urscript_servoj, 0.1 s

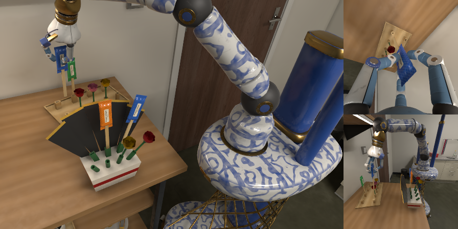R joints 27 40 -21 60 8 66 33, 538 -413 297, 13 -25 -96, 21 -94 28, 21, tips 0 -10 146, 20 11 146, -19 12 146. Torso joints 576. Base. Camera 663 442 762, -44 -65 -62, -87 47 12
servoj([0.4767, 0.7059, -0.3655, 1.0494, 0.1464, 1.1465, 0.5723])
rq_move(218)
set_thumb([0.000, -0.010, 0.146])
set_index([0.020, 0.011, 0.146])
set_middle([-0.019, 0.012, 0.146])
set_torso([0.576])
set_base([0.000, 0.000, 0.0000])

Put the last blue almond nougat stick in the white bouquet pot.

servoj([0.3767, 0.6269, -0.3942, 1.0909, 0.1002, 1.2213, 0.6689])
rq_move(244)
set_thumb([0.000, -0.002, 0.142])
set_index([0.009, 0.005, 0.141])
set_middle([-0.009, 0.005, 0.141])
